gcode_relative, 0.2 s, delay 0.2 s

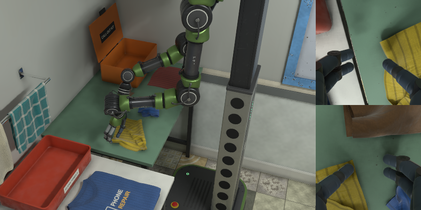R 484 74 22, 6 -17 -98, -4 -99 17, 45, tips 0 -31 145, 12 31 146, -12 31 146. L 429 318 66, 19 16 -97, -30 -93 -22, 44, tips 0 31 145, 12 -30 147, -12 -30 147. Base. Camera -278 1647 1401, 27 -75 -60, -94 -34 1

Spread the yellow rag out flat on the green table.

T1 G91 G1 X0.0 Y0.0 Z0.0 A0.0 B0.0 C0.0 S48.9
T2 G91 G1 X7.5 Y-1.1 Z-8.0 A-0.1 B0.3 C-1.3 S43.9
